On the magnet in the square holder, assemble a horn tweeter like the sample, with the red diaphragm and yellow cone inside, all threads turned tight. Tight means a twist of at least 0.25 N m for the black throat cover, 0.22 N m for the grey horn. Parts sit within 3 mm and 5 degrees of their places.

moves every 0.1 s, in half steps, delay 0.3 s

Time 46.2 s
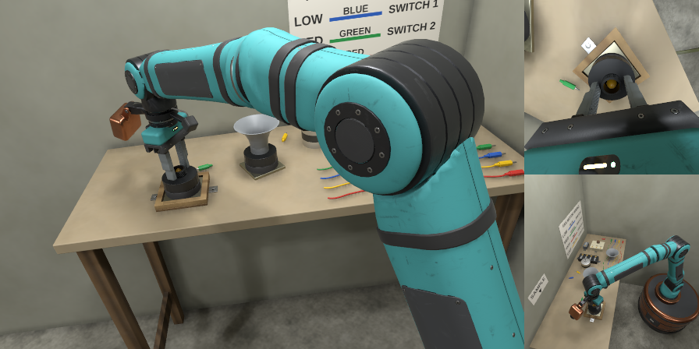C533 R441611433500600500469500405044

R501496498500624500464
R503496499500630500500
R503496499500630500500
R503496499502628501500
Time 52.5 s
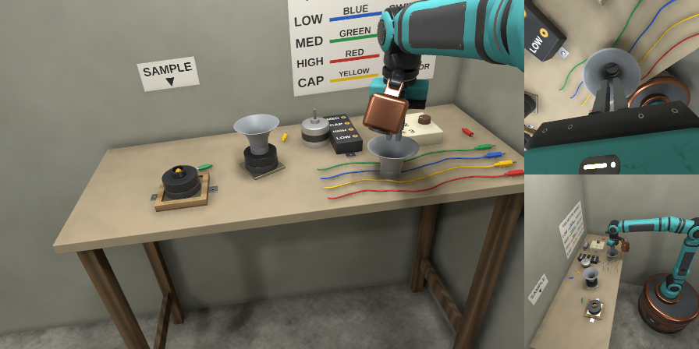C533 R566603434500600500592500460008

hold
R498498499
R496498499
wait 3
R499502497
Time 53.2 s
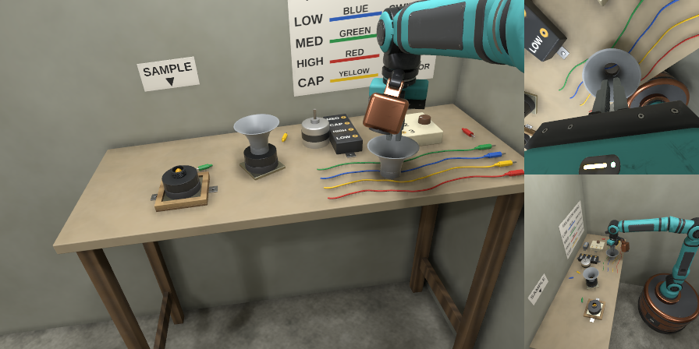C533 R566603434500600500592500460008

R499508497
R499522497
R499538497
R499556497
R499564497
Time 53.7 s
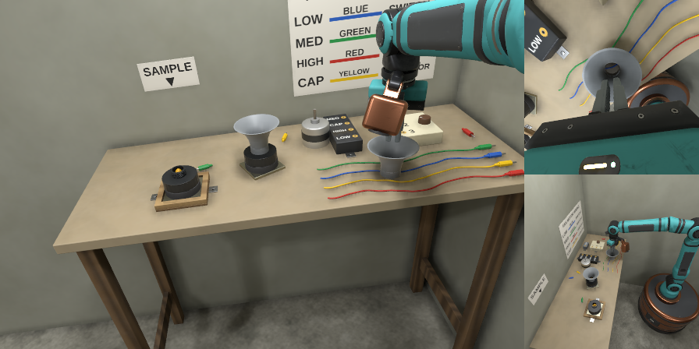C533 R565604434500600500592500460008

R499564497
R501556498
R501540496
R501524498
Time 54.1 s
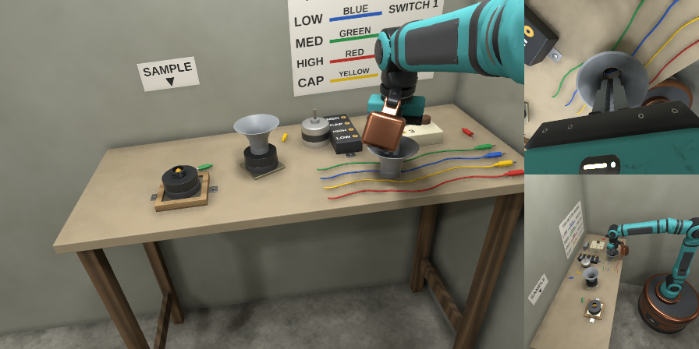C533 R565614434500600500592500460008

hold
R499502497500498500513
R499498497500496500500
R499498497500492500500
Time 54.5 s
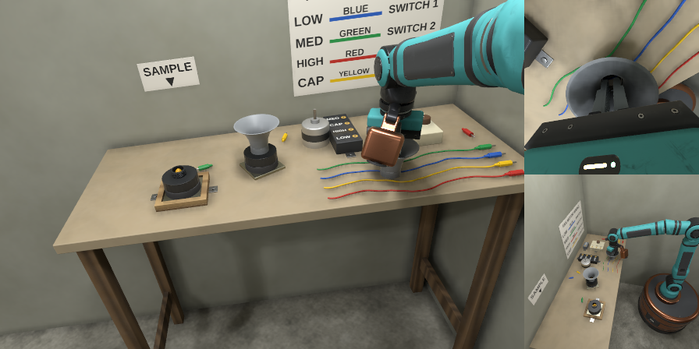C533 R565621434500600500592500460008

hold
hold
hold
hold
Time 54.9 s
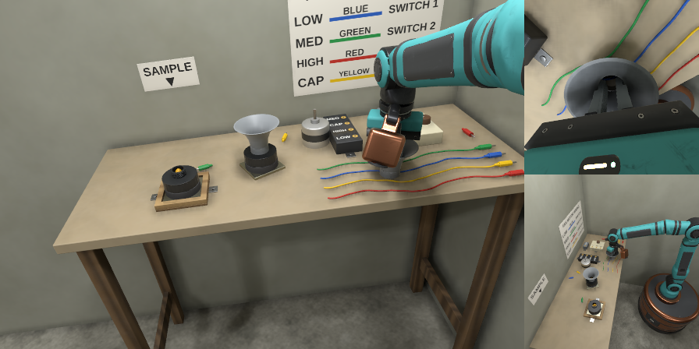C533 R565621433500600500593500463016

hold
R501490498
R499480497
R494452498500496500500
R482426496500494500500
R454396498500488500500
R421380497500484500500
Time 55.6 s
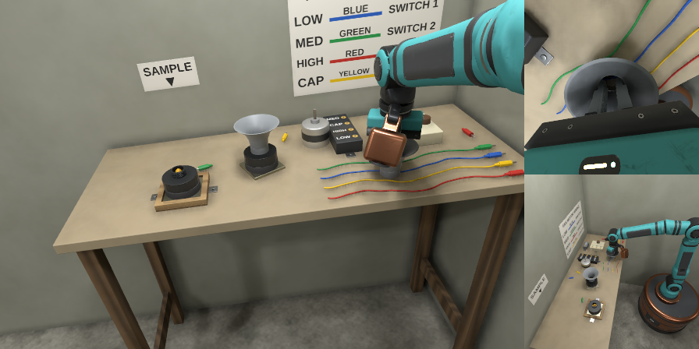C533 R565620434500600500593500464016

R383374498500476500500
R356378497500472500500
R337398495500464500500
R329420495500460500500
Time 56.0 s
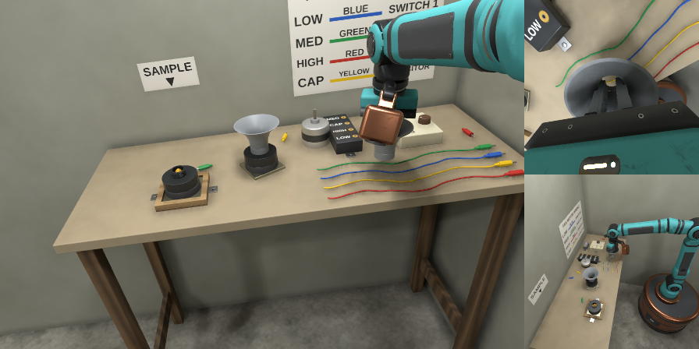C533 R559605433500600500595500469016

R329452497499456502500
R329474497499456502500
R329492497499454502500
R329498497499454502500
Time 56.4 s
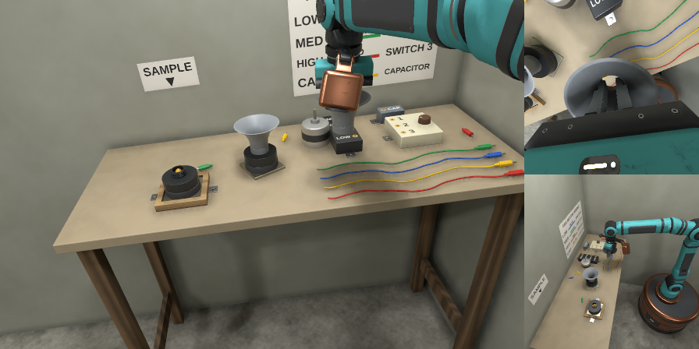C533 R534587433501600500599499488017

R329500497499456502500
R329500497499458502500
R329502495499462502500
R329508495501466503500
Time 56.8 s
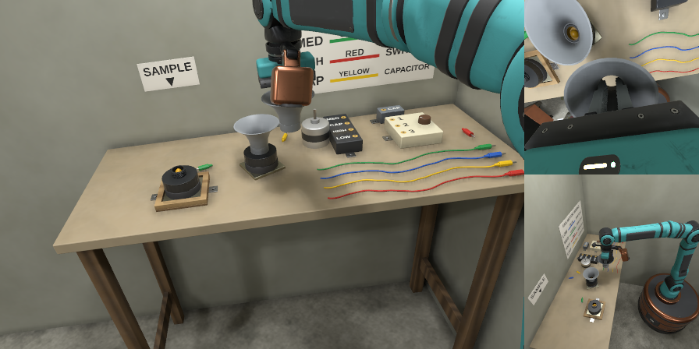C533 R505584433501600500599499514017

R333526496501472503500
R339546496501476503500
R356564497499480502500
R377572498499484502500
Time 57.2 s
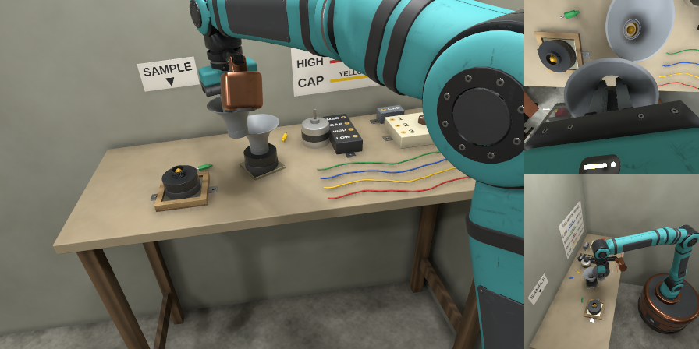C533 R476585433501600500593499536017

R406568499499490502500
R433556499499494502500
R459536497
R479518500502498501500
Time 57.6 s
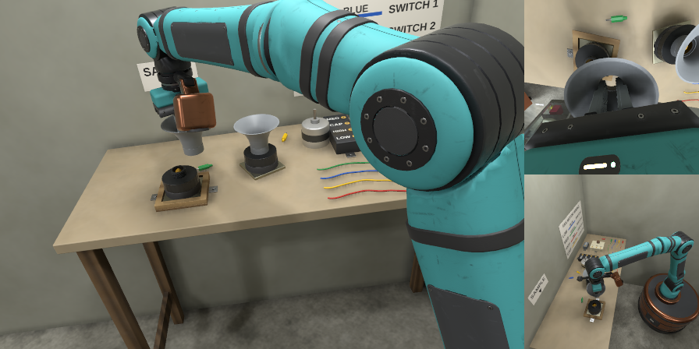C533 R451594433501600500588500547017

R492506499502498501500
hold
hold
hold
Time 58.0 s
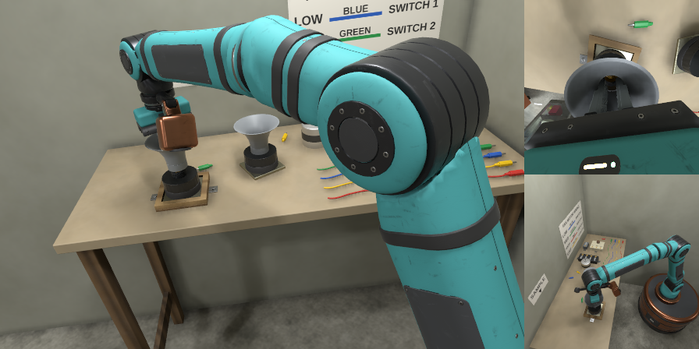C533 R441602433500600500587500550017

hold
hold
hold
R504496499
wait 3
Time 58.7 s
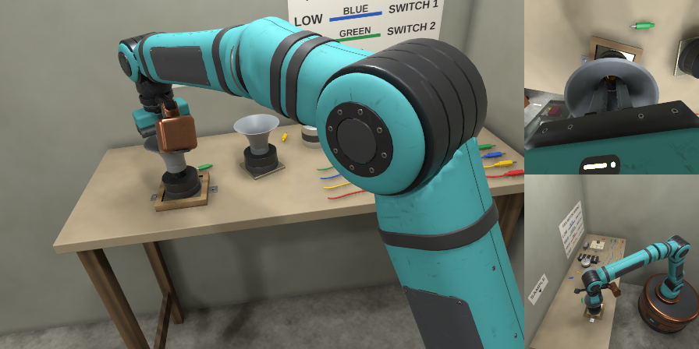C533 R441602433500600500586500550017

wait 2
R505500497
R505502497
R503506497
R503508499
R503510499
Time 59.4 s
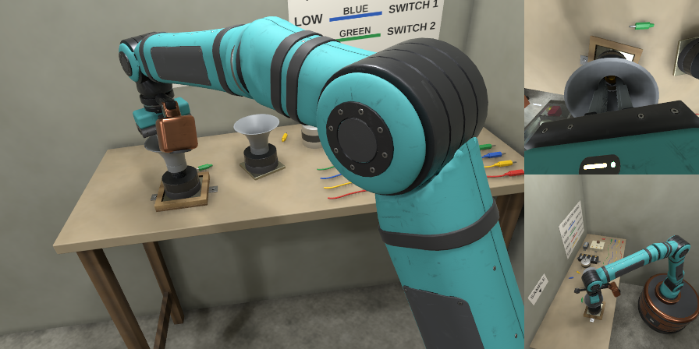C533 R441602433500600500586500550017

R503512499
R503516499
R503498499
hold
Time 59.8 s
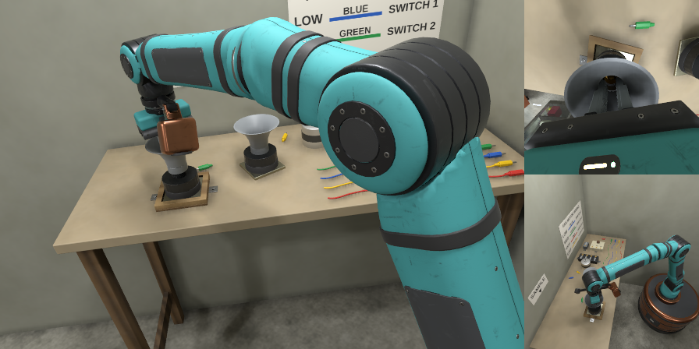C533 R441603433500600500586500550017

hold
hold
hold
R503494499
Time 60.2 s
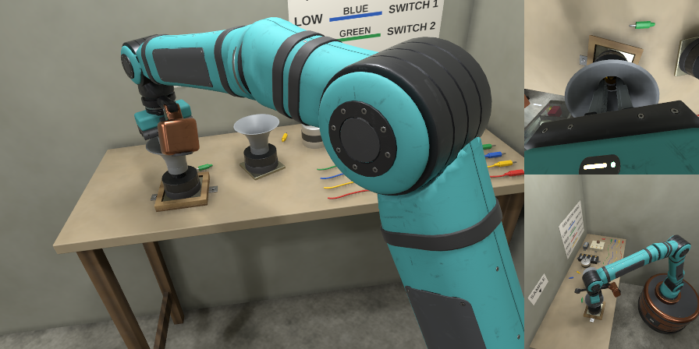C533 R441603433500600500586500550017

hold
hold
R501496498
hold
R501500498
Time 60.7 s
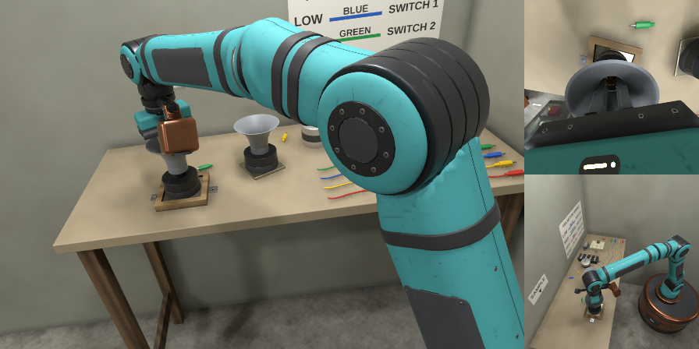C533 R441603433500600500586500550017

R501504498
R503506499
R503506499
R503506499
R503506499
hold
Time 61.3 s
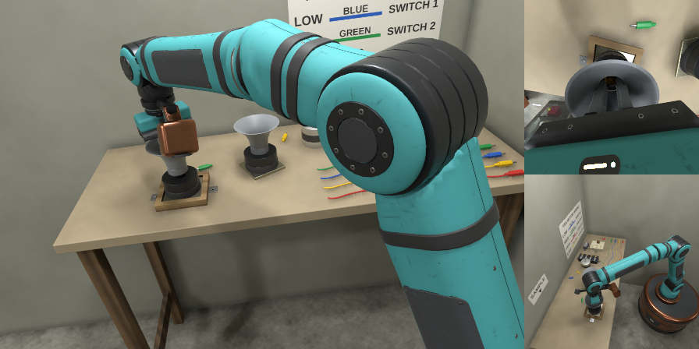C533 R441604433500600500586500550017

hold
hold
R501498498500546500500
R501498498499594502500
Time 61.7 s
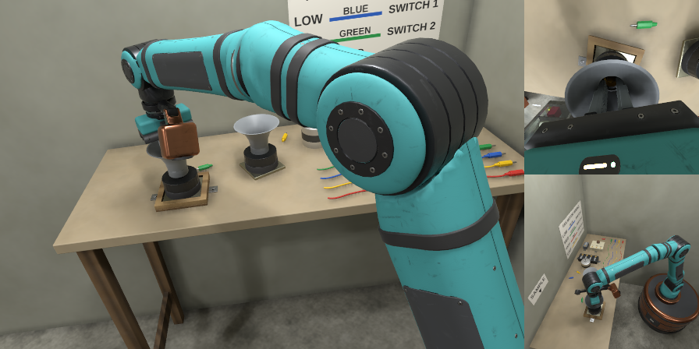C533 R441606433500600500586500550017

R501498498499630502500
R503498499499640502500
R502498501500642500500
R502498501500642500500
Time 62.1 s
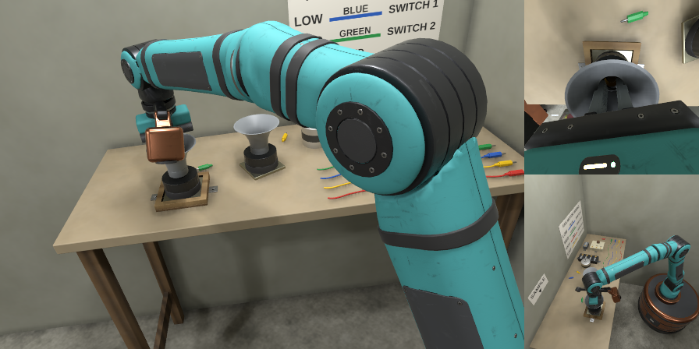C533 R441606433500600500598500521017

R503498499502642501500
R503498499501642503500
R503498499502642501500
R503498499502642501500
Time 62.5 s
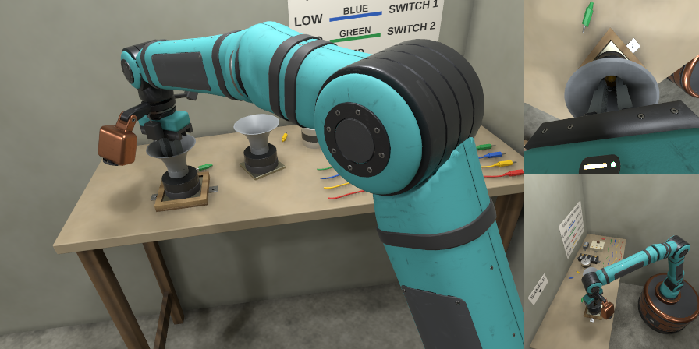C533 R441606433501600499581499442017

R503498499502642501500
R503498499502642501500
R503498499502642501500
R503498499502642501500
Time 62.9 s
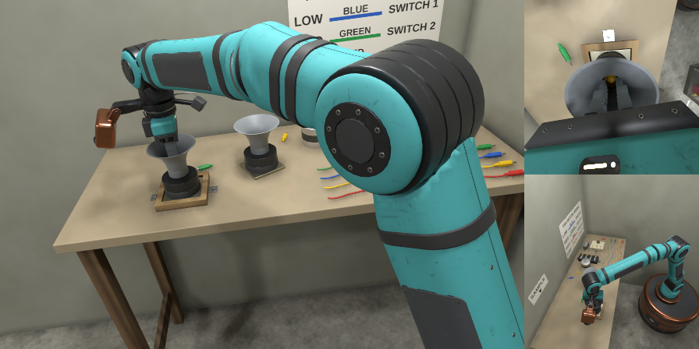C533 R441606433500600499511499401017

R503498499502642501500
R503498499503640499500
R503498499501640498500
R503498499501640498500
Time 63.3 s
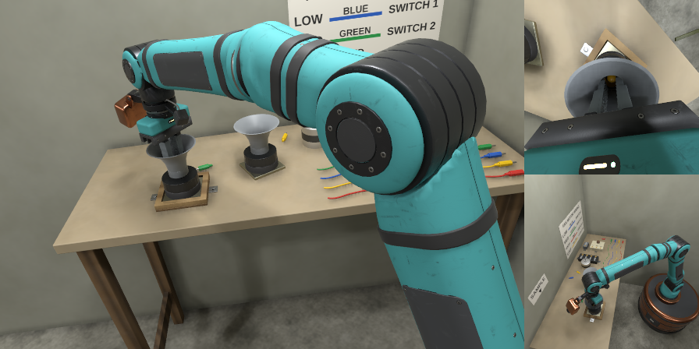C533 R441606433500600499433499425017

R503498499501642498500
R503498499501642498500
R503498499501642498500
R503498499501642498500
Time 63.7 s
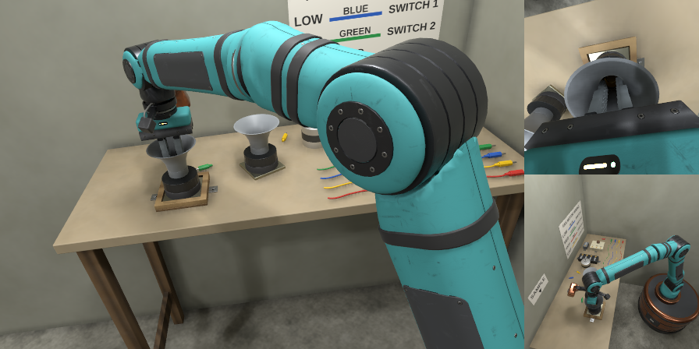C533 R441606433499600500400499499017

R503498499501642498500
R503498499498642499500
R503498499498642499500
R503498499498642499500
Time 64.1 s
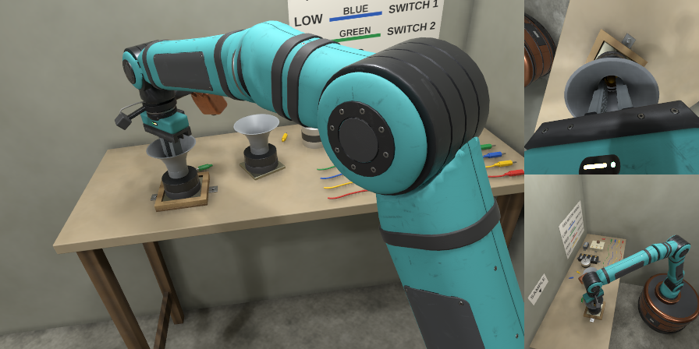C533 R441606433499600500432499574017

R503498499498642499500
R503498499498626499500
R503496499498548499500
R503496499498458499492
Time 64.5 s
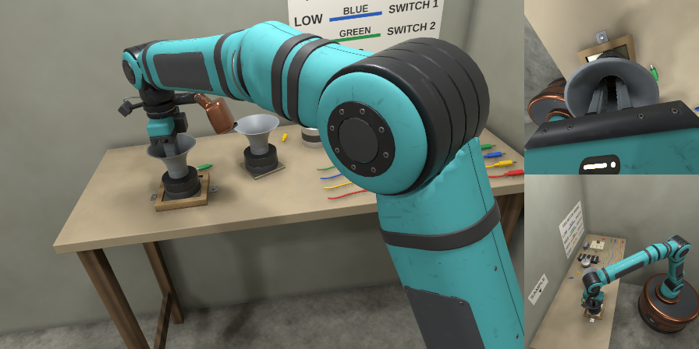C533 R441606433500600501510499600017

R503496499498388499500
R501498498500362500500
R501498498500358500500
R501498498500358500500
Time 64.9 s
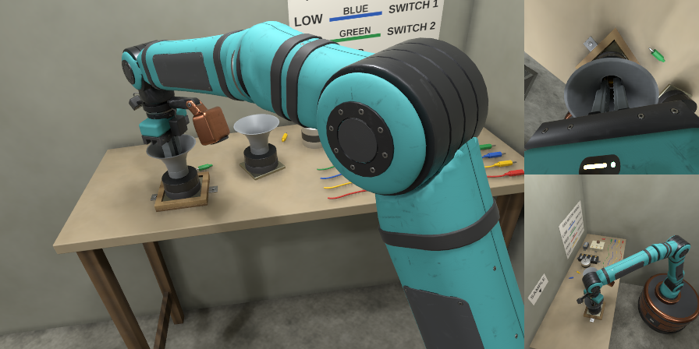C533 R441606433500600500521500598007

R503496499500358500500
R503496499500358500500
R503496499502358501500
R503496499501358503500
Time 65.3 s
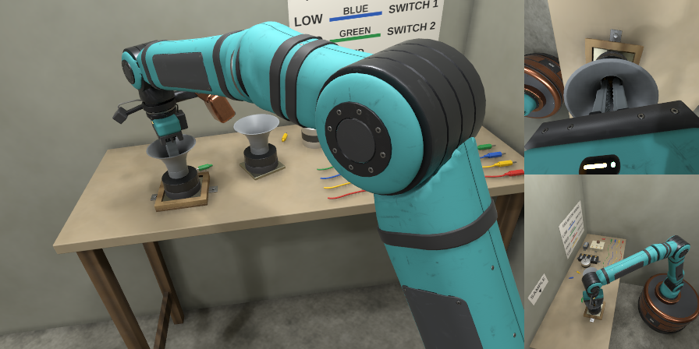C533 R441606433500600500450501587007

R503496499501358503500
R503496499499358502500
R503498499500358500500
R503498499500358500500
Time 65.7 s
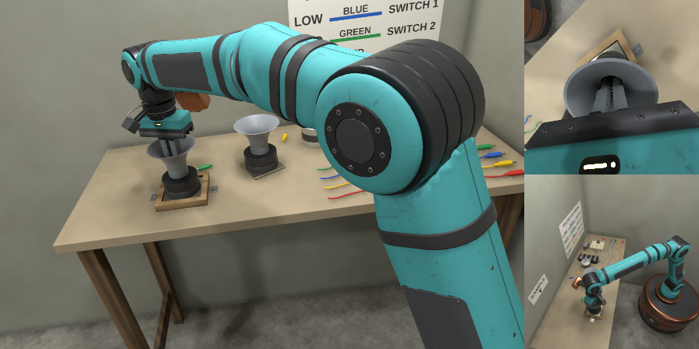C533 R441606433500600500402500520007

R503498499502360501500
R503496499499360502500
R503496497499358502500
R503496499499358502500
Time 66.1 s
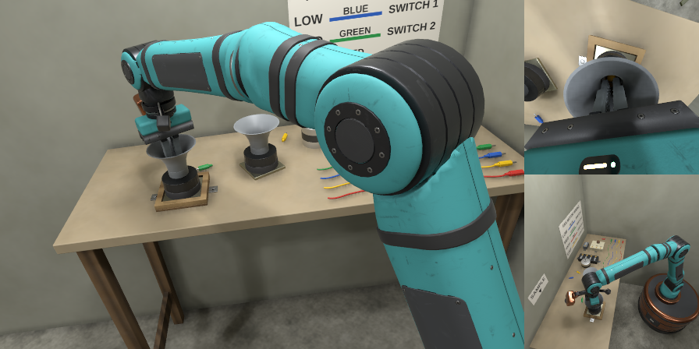C533 R441606433501600500419500441007

R503496499500358500500
R503496499500358500500
R503496499500358500500
R503498499500358500500
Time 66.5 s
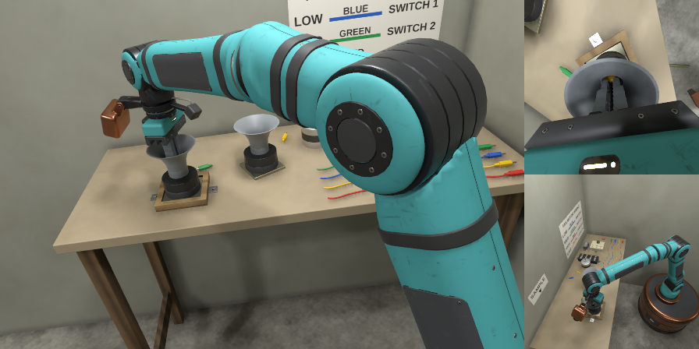C533 R441606433500600500500500400007

R503496499500358500500
R503498499498358499500
R501496498498358499500
R503498499498360499500
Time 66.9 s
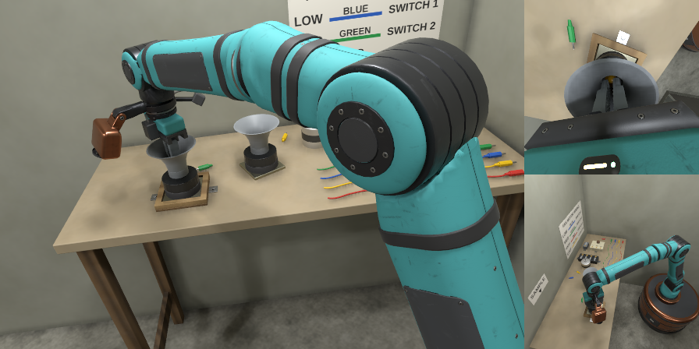C533 R441606433500600501574501433007

R503496499500360500500
R503496499500366500500
R503496499500404500500
hold
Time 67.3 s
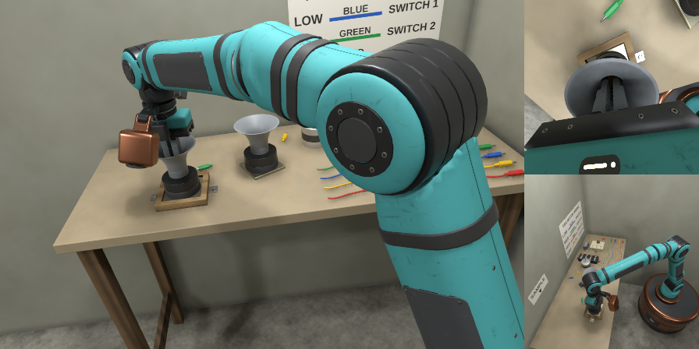C533 R441606433500600500600500500007

hold
hold
hold
R501498498500546500514
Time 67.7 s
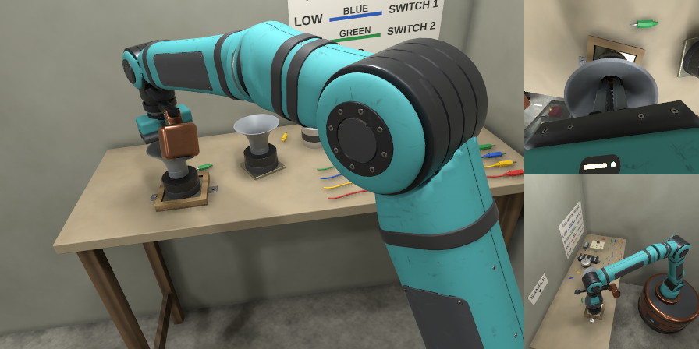C533 R441606433500600500587500550007

R501498498500592500500
R501498498500630500500
R503498499500640500500
R503498499500642500500
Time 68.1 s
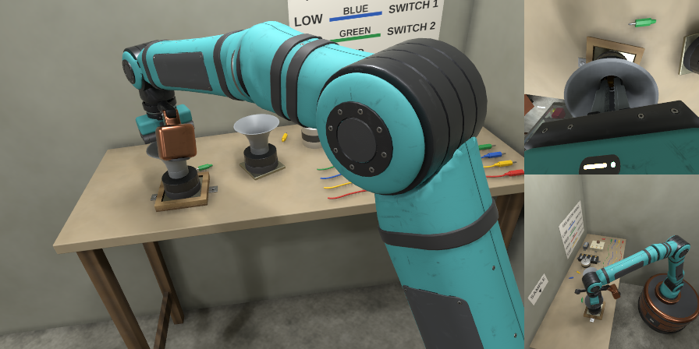C533 R441606433500600500592500539016

R503498499500642500500
R503498499500642500500
R503498499500642500500
R503498499500642500500
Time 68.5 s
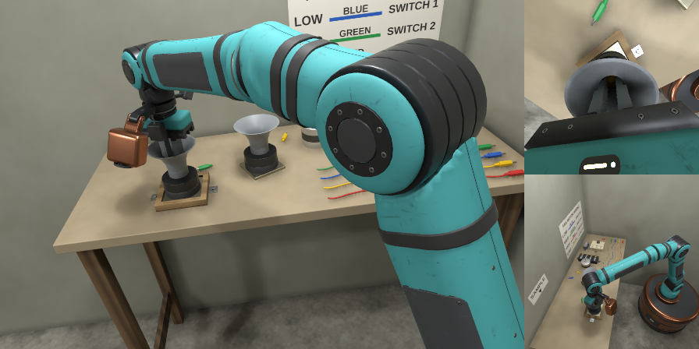C533 R441606433500600500592500460017

R503498499500642500500
R503498499500642500500
R503498499500642500500
R503498499500642500500
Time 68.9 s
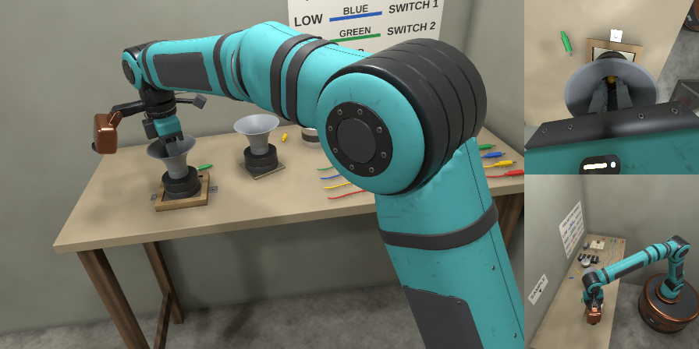C533 R441606433500600500532500405017

R503498499500642500500
R503498499500642500500
R503498499500640500500
R503498499500640500500
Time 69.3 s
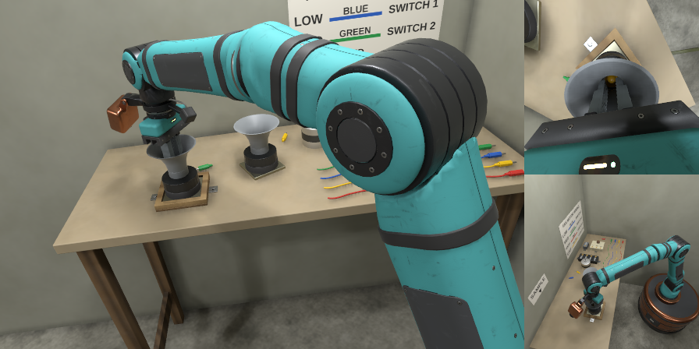C533 R441606433500600500451500413017

R503498499500640500500
R503498499500642500500
R503498499500642500500
R503498499500642500500
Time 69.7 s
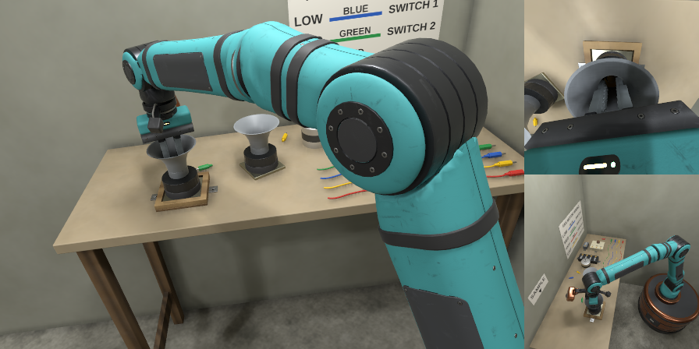C533 R441606433500600500401500488017

R503498499500642500500
R503498499500642500500
R503498499500642500500
R503498499500642500500
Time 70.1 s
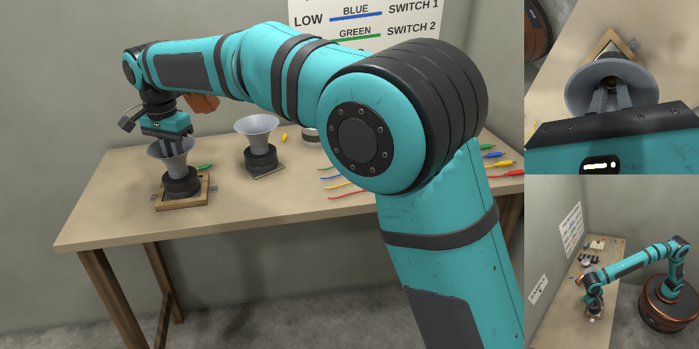C533 R441606433500600500418500558017

R503498499500642500500
R503498499500642500500
R503498499500626500500
R503498499500548500500
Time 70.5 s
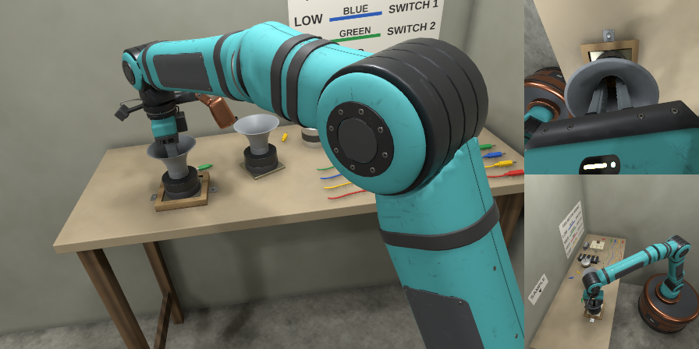C533 R441606433500600500489500599017

R503496499500458500492
R503496499500388500500
R503496499500362500500
R501498498500358500500
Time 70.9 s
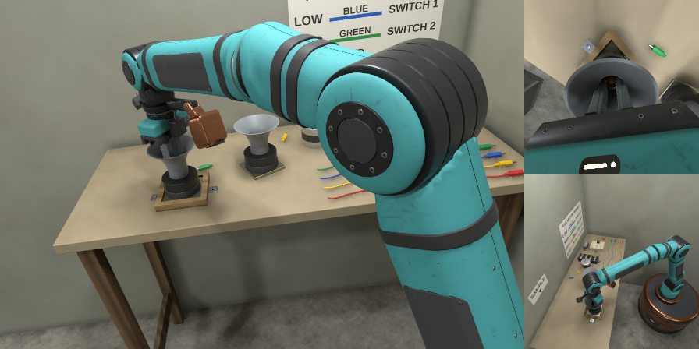C533 R441606433500600500544500590017

R501498498500358500500
R503498499500358500500
R503496499500358500500
R503496499502358501500
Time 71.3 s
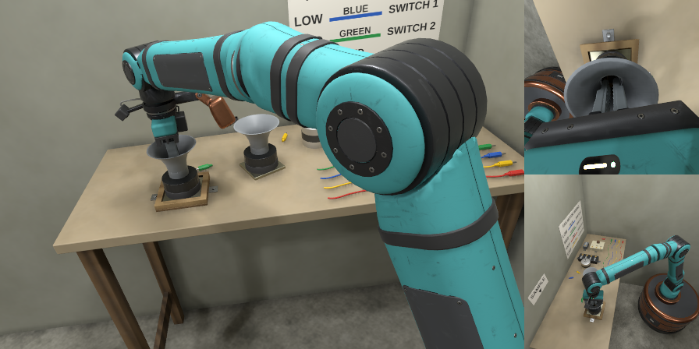C533 R441607433500600500469500595008

R503496499501358503500
R503496499501358503500
R503496499500358500500
R503496499500358500500
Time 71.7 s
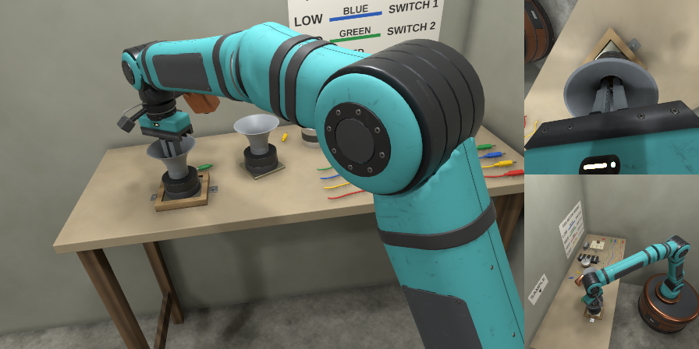C533 R441607433501600500409501540008

R503498499500358500500
R503498499499358502500
R503498499499360502500
R503496499499360502500
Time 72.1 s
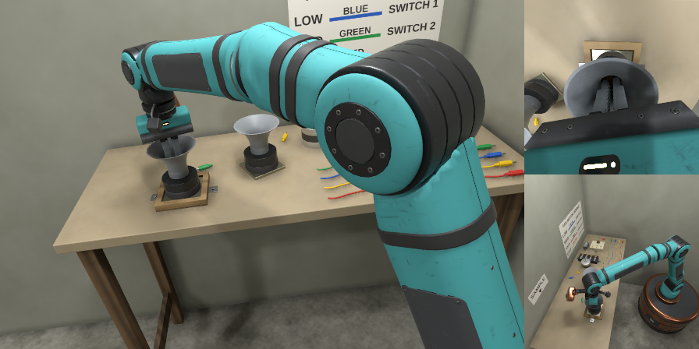C533 R441606433501600500409501459008

R503496499499358502500
R503496499499358502500
R503496499500358500500
R503496499500358500500
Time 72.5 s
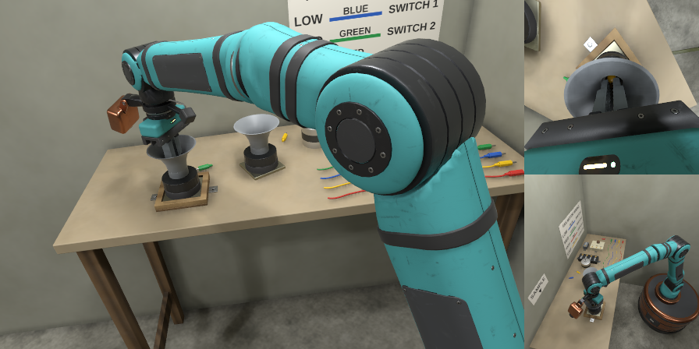C533 R441607433500600500469500405008

R503496499500358500500
R503498499500358500500
R503498499500360500500
R501498498500358500500
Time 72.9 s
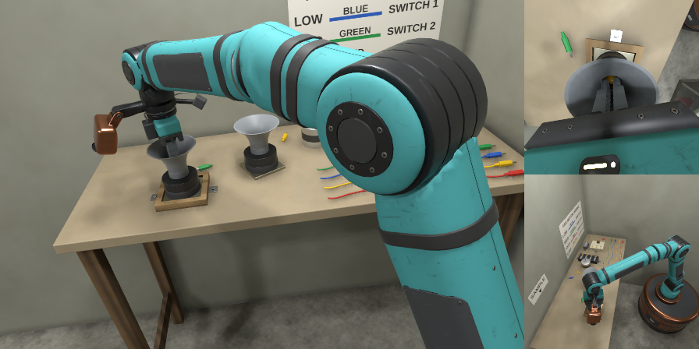C533 R441606433500600500550500414008

R501496498500358500500
R501496498500358500500
R503496499500366500500
R503496499501406498500
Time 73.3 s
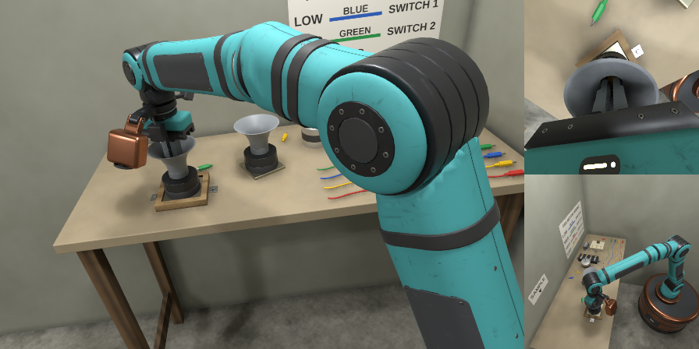C533 R441607433500600500598500479008

R503496499501450498500
hold
hold
R503498499
